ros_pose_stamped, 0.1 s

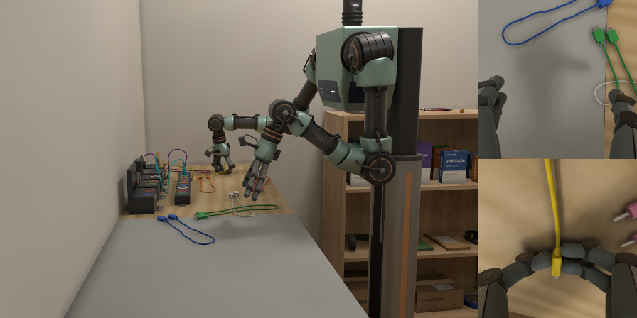R 438 -519 801, -15 -11 -98, 60 -80 0, 7, tips 0 -13 129, 12 12 129, -12 11 131. L 415 235 914, 41 0 -91, 0 -100 0, 126, tips 0 75 145, 12 -74 147, -12 -74 147. Base. Camera 555 1551 1228, -8 -98 -17, -100 9 -1
right_pose: {position: {x: 0.4377, y: -0.5193, z: 0.8006}, orientation: {x: 0.945, y: 0.314, z: -0.091, w: 0.028}}
right_gripper: {position: 0.0072}
right_thumb: {thumb_x: 0.0000, thumb_y: -0.0131, thumb_z: 0.1293}
right_index: {index_x: 0.0115, index_y: 0.0117, index_z: 0.1292}
right_middle: {middle_x: -0.0115, middle_y: 0.0106, middle_z: 0.1310}
left_pose: {position: {x: 0.4154, y: 0.2352, z: 0.9144}, orientation: {x: -0.978, y: 0.000, z: -0.209, w: 0.001}}
left_gripper: {position: 0.1261}
left_thumb: {thumb_x: 0.0000, thumb_y: 0.0751, thumb_z: 0.1454}
left_index: {index_x: 0.0115, index_y: -0.0741, index_z: 0.1465}
left_middle: {middle_x: -0.0115, middle_y: -0.0741, middle_z: 0.1465}
base: {forward: 0.0000, left: 0.0000, turn_left: 0.000}

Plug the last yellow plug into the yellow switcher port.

right_pose: {position: {x: 0.4365, y: -0.5184, z: 0.7982}, orientation: {x: 0.944, y: 0.315, z: -0.093, w: 0.026}}
right_gripper: {position: 0.0000}
right_thumb: {thumb_x: 0.0000, thumb_y: -0.0097, thumb_z: 0.1275}
right_index: {index_x: 0.0115, index_y: 0.0105, index_z: 0.1294}
right_middle: {middle_x: -0.0115, middle_y: 0.0073, middle_z: 0.1291}
left_pose: {position: {x: 0.4154, y: 0.2349, z: 0.9144}, orientation: {x: -0.978, y: 0.000, z: -0.209, w: 0.002}}
